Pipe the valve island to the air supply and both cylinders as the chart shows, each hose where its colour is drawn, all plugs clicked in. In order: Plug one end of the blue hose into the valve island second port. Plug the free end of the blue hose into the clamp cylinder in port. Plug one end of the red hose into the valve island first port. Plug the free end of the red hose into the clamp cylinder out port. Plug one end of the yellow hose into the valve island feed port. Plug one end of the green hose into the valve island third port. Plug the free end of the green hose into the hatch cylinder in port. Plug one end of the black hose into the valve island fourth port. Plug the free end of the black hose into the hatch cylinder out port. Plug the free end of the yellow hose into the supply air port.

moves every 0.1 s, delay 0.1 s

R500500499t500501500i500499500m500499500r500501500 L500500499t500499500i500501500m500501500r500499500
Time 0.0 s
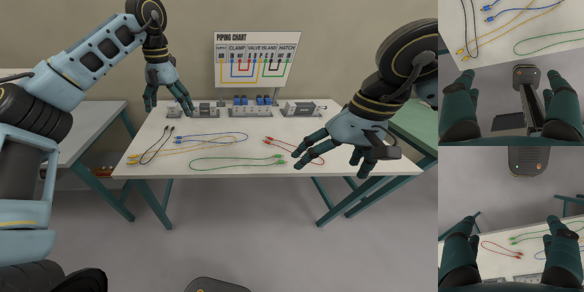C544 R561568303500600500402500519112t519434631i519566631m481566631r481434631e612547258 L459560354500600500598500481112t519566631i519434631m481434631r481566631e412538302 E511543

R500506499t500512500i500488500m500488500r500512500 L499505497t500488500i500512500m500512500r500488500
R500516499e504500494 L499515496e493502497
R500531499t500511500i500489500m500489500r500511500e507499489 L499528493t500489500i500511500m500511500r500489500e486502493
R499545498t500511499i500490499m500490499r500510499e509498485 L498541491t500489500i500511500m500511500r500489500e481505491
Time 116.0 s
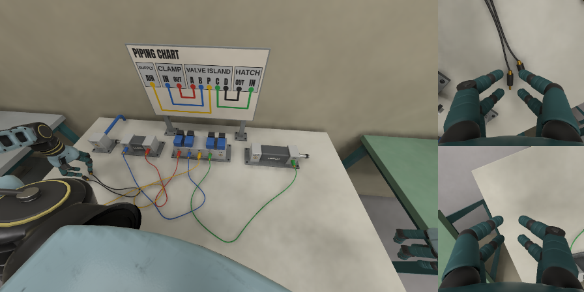C553 R621618252500600500408500539023t519480631i519520631m481520631r481480631e614551177 L349643327500600500426500432023t519520631i519480631m481480631r481519631e378549268 E523552

L504517500500491500500
L505519501500490500500
L504519501500491500500
L504515502
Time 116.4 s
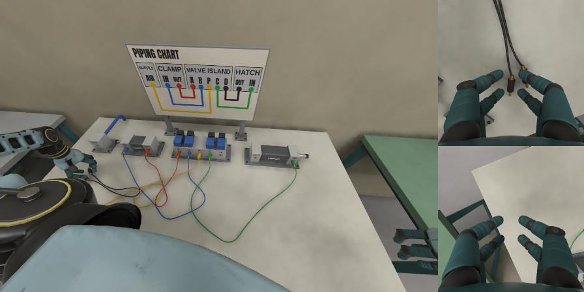C553 R621618252500600500408500539023t519480631i519520631m481520631r481480631e614551177 L350649328500600500433500426023t519520631i519480631m481480631r481519631e378551271 E523552

L504511503
hold
L502503501
hold
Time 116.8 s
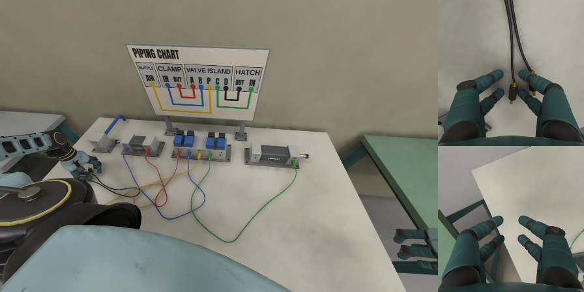C553 R621618252500600500408500539023t519480631i519520631m481520631r481480631e614551177 L352653329500600500437500423023t519519631i519480631m481481631r481519631e379552274 E523552

hold
hold
Lt500495500i500505500m500504500r500495500
hold
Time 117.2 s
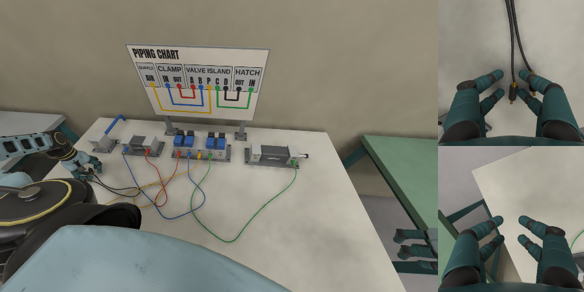C553 R621618252500600500408500539023t519480631i519520631m481520631r481480631e614551177 L351653329500600500437500423023t519520631i519480631m481481631r481519631e379552274 E523552

Lt500495500m500505500
Lt500495500i500505500m500505500r500495500
Lt500495500i500505500m500505500r500495500
Lt500495500m500505500r500498500
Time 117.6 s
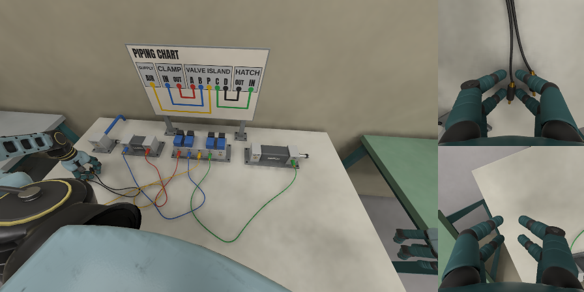C553 R621618252500600500408500539023t519480631i519520631m481520631r481480631e614551177 L352653329500600500437500423011t519513631i519486631m481486631r481515631e378552274 E523552

Lt500495500i500505500m500499500r500501500
L500502499t500495500i500505500m500499500
Lt500495500i500505500
Lt500495500i500505500
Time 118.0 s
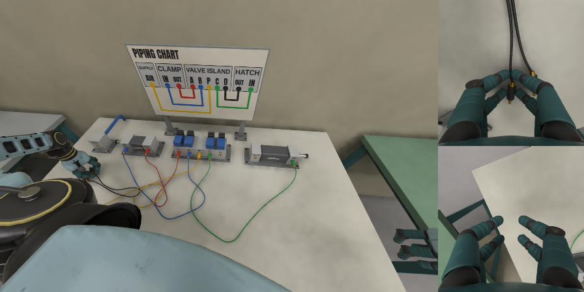C553 R621618252500600500408500539023t519480631i519520631m481520631r481480631e614551177 L351653329500600500437500422000t519507631i519491631m481486631r481515631e378552274 E523552

Lt500495500i500505500
Lt500494500i500506500
Lt500494499i500507499
Lt500496498m500502499r500499499
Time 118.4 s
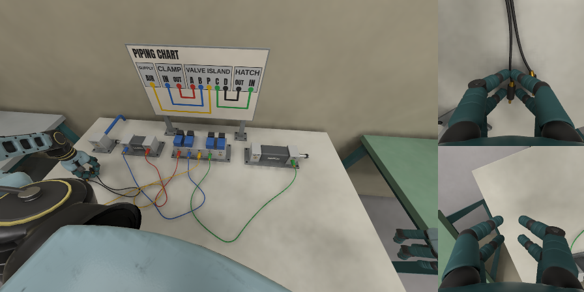C553 R621618252500600500408500539023t519480631i519520631m481520631r481480631e614551177 L351653329500600500437500423000t519506633i519492633m481485631r481515631e378552274 E523552

Lt500486493i500520490m500517493r500483494
Lt500477486i500533479m500531484r500470484
L500501499t500470480i500540468m500538475r500462475
L499490499m500536475
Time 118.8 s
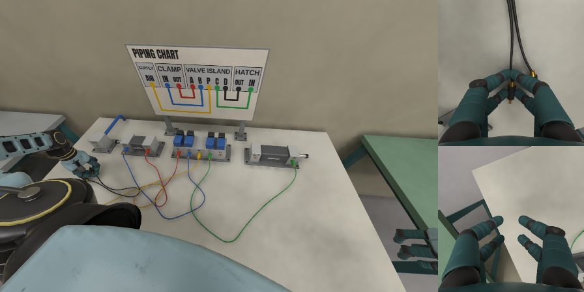C553 R621618252500600500408500539023t519480631i519520631m481520631r481480631e614551177 L352653329500600500437500422000t519504632i519493632m481489630r481513630e378552274 E523552

L501477499500502500500
L512464498500505500500t500472481e495489474
L528459496500508500500e495486470
L548468495500510500500
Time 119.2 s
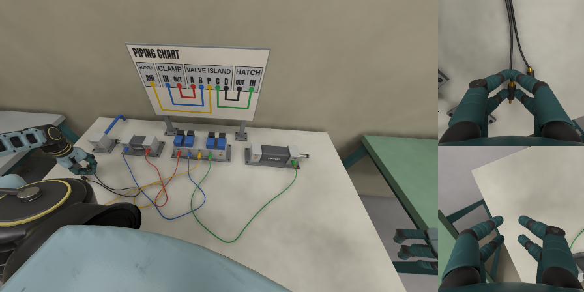C553 R621618252500600500408500539023t519480631i519520631m481520631r481480631e614551177 L354645329500600500434500425000t519503632i519494632m481489630r481512630e378550269 E523552

L563482494500512500500
L573493495500513500500
L576499495500513499500
L577501495500513499500
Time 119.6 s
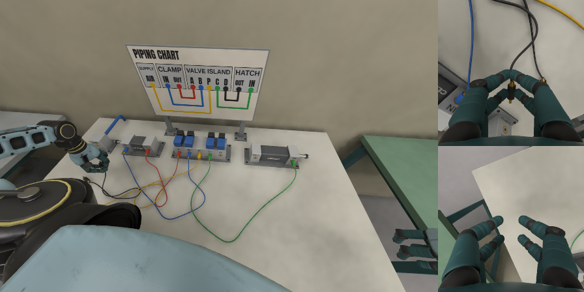C553 R621618252500600500408500539023t519480631i519520631m481520631r481480631e614551177 L375639327499600500425499434000t519503632i519494632m481489630r481512630e377545262 E523552

L577501494500513499500
L577501494500513499500
L577501494499513499500e501511518
L576501494499513499500e503515525
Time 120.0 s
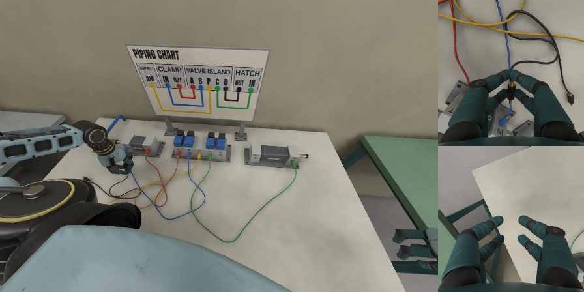C553 R621618252500600500408500539023t519480631i519520631m481520631r481480631e614551177 L401640326499600500416499446000t519503632i519494632m481489630r481512630e377544264 E523552

L576501495500513499500
L575501495500513499500
L575501495500513499500
L575501495500513499500
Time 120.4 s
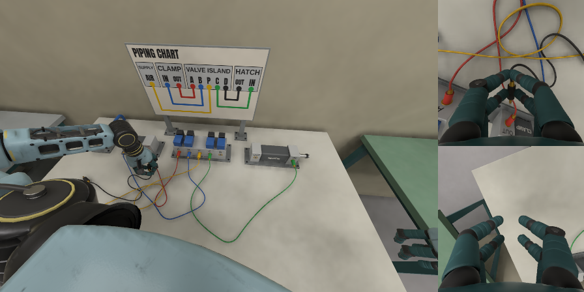C553 R621617252500600500408500539023t519480631i519520631m481520631r481480631e614551177 L427639324499600500408499460000t519503632i519494632m481489630r481512630e379549274 E523552

L575501494500513499500
L575501495500513499500
L575501495500513499500e537528553
L575501495500513499500
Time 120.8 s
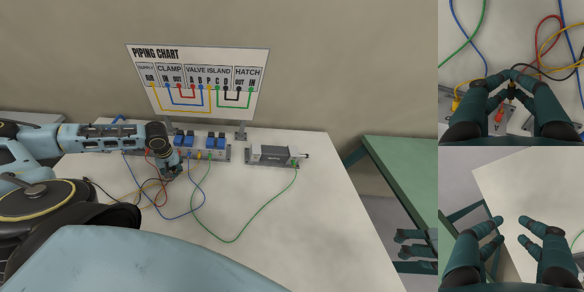C553 R621617252500600500408500539023t519480631i519520631m481520631r481480631e614551177 L453640323499600500403499475000t519503632i519494632m481489630r481512630e386558291 E523552

L575501495500513499500
L575501495501513499500
L574500498501513499500
L568502505501511499500
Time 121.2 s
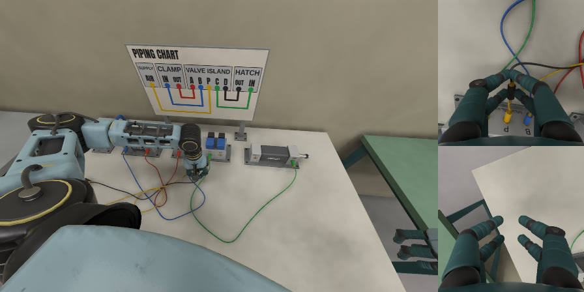C553 R621618252500600500408500539023t519480631i519520631m481520631r481480631e613551177 L478641321499600500400499490000t519503632i519494632m481489630r481512630e402568308 E523552

L559504514500509499500
L540505522500506499500
L521505527
L506504523e511497505
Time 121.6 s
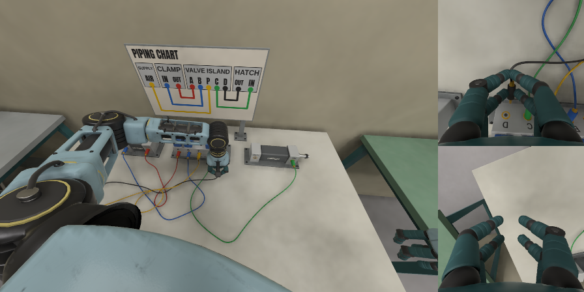C553 R620618252500600500408500539023t519480631i519520631m481520631r481480631e613551177 L497643326499600499400499500000t519503632i519494632m481489630r481512630e421574317 E523552

L500502514501501499500e504498502
Le501498501
hold
L499500500
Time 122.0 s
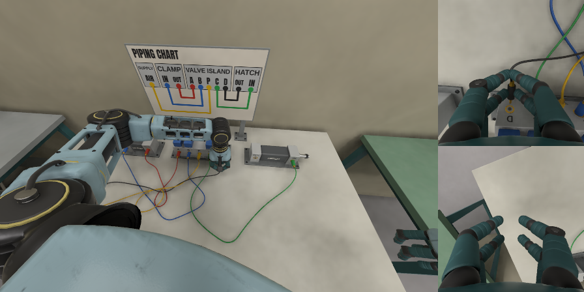C553 R621618252500600500408500539023t519480631i519520631m481520631r481480631e613551176 L498643331500600500400500501000t519503632i519494632m481489630r481512630e424574318 E523552

L499500500
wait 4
L498500499
hold
hold
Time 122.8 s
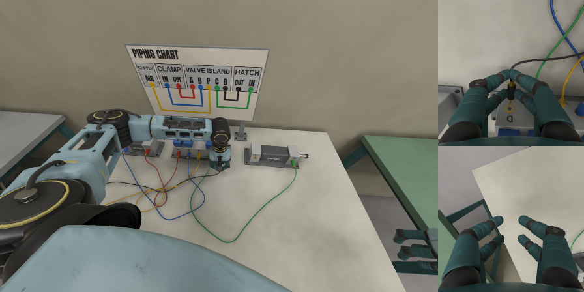C553 R620618252500600500408500539023t519480631i519520631m481520631r481480631e613551176 L498644331500600500400500501000t519503632i519494632m481489630r481512630e424574318 E523552

hold
L498499502
L498499505500501500500
L499498507501502500500
L499499508
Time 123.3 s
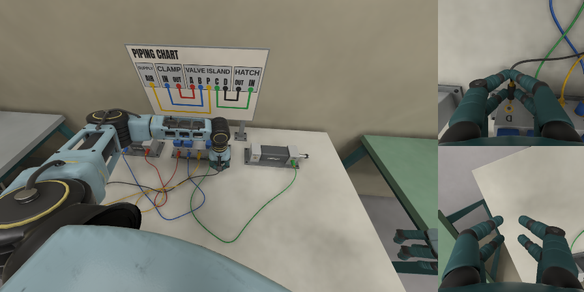C553 R621618252500600500408500539023t519480631i519520631m481520631r481480631e613551177 L498644332500600500400500502000t519503632i519494632m481489630r481512630e424574318 E523552

L499499507
L499499506
L500499505
L500499505
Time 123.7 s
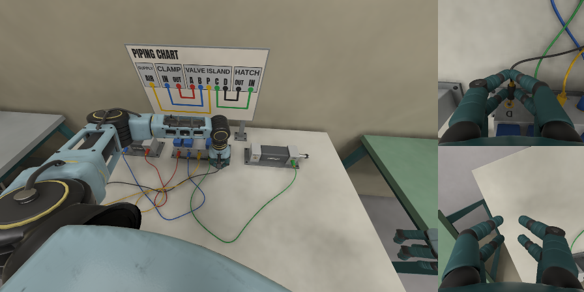C553 R620618252500600500408500539023t519480631i519520631m481520631r481480631e613551176 L498643334500600501400500503000t519503632i519494632m481489630r481512630e424574318 E523552

L500499505
L499499506
L499500508
L499500510
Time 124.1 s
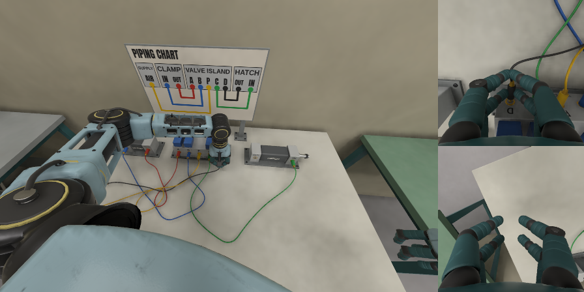C553 R620618252500600500408500539023t519480631i519520631m481520631r481480631e613551177 L498643336500600501400500503000t519503632i519494632m481489630r481512630e425574319 E523552

L499500512
L500500512
hold
hold
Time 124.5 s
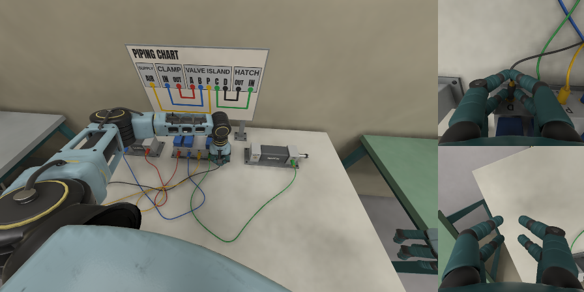C552 R621618252500600500408500539023t519480631i519520631m481520631r481480631e613551178 L498643339500600500400500504000t519503632i519494632m481489630r481512630e426574320 E523552

L498500502
L498499499
L498500498
L498500497
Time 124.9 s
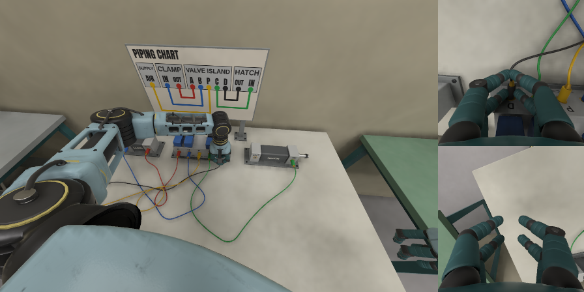C553 R620618252500600500408500539023t519480631i519520631m481520631r481480631e613551178 L498643340500600501400500503000t519503632i519494632m481489630r481512630e426574320 E523552

L498499497
L498499497
hold
hold
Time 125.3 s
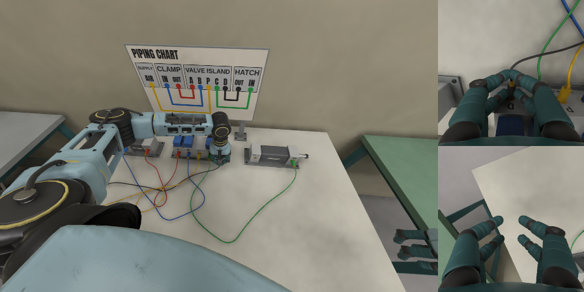C553 R620618252500600500408500539023t519480631i519520631m481520631r481480631e613551176 L498643338500600501400500503000t519503632i519494632m481489630r481512630e425574319 E523552

E508500
E526500
E544500
E548500
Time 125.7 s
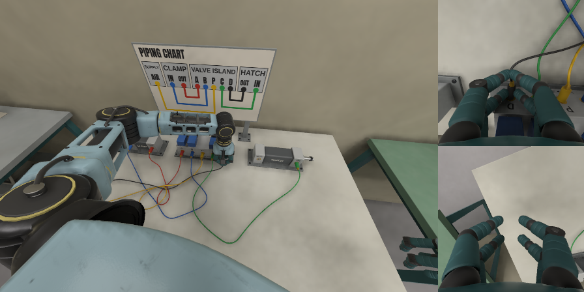C553 R621618245500600500410500544023t519480631i519520631m481520631r481480631e610551169 L504643338500600501400500509000t519503632i519494632m481489630r481512630e430574322 E526552

hold
hold
hold
hold
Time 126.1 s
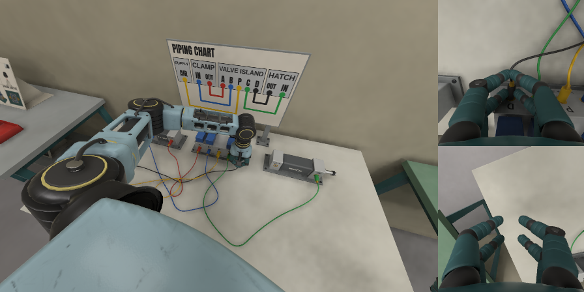C553 R622618227500600500417500556023t519480631i519520631m481520631r481480631e600551154 L520643336500600501403500523000t519503632i519494632m481489630r481512630e444574331 E534552

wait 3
L498499499t500474482i500538470m500534476r500465476
L499499500t500485490i500525483m500524487r500476487
Lt500505497i500502495m500504497r500495497
Lt500515499i500487499m500492500r500507500
Lt500516500i500485500m500491501r500508501
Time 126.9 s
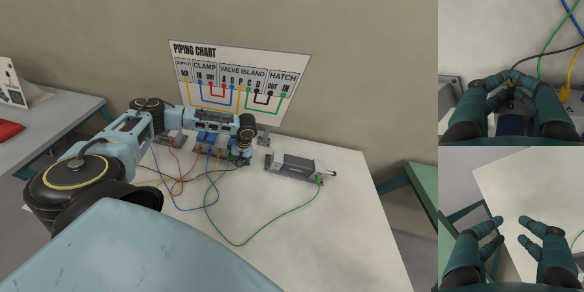C553 R623618227500600500417500556023t519480631i519520631m481520631r481480631e600551154 L520643336500600501403500523000t519507630i519493630m481487630r481513630e445574331 E534552

L499498499t500511501m500492501r500508501
L498488498t500504501i500494501m500496501r500504501
L495477497500499500500m500499500r500501500
L479471496500494500500
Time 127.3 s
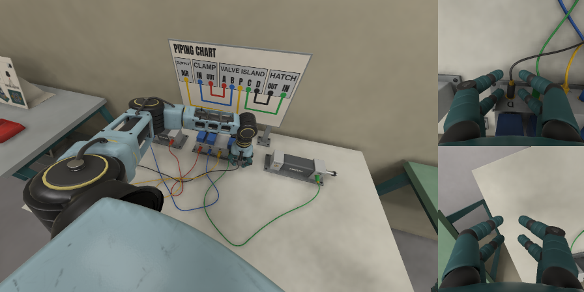C553 R623618227500600500417500556023t519480631i519520631m481520631r481480631e600551154 L520641336500600501403500523024t519520631i519480631m481480631r481520631e445573331 E534552

L460473496500488500500
L443482497500482500500
L432492499500477500500
L427500500499475500500
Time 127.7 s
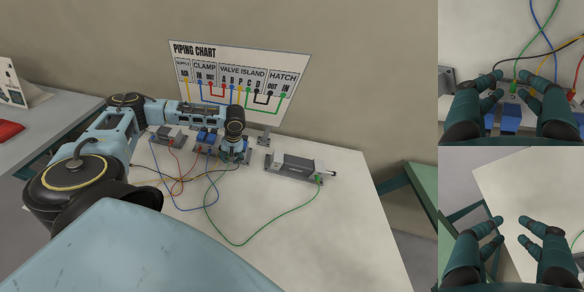C553 R623618227500600500417500556023t519480631i519520631m481520631r481480631e600551154 L507633335501600502400500509024t519520631i519480631m481480631r481520631e433569331 E534552

L425504500499474500500
L425505500499474501500
L425504500499474501500
L425504501499474501500
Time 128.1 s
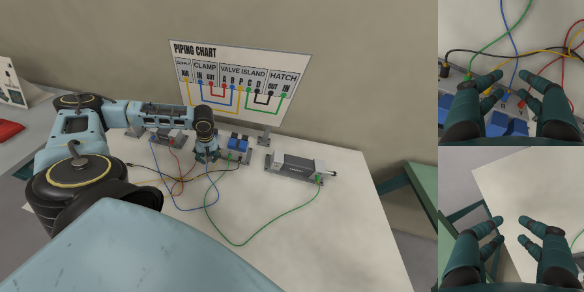C553 R623618227500600500417500556023t519480631i519520631m481520631r481480631e601551154 L482634335501600501402501478024t519520631i519480631m481480631r481520631e411564321 E534552

L425504502499474500500
L425504502500474500500
L425504502500474501500e469474452
L426504503500474501500e475478453
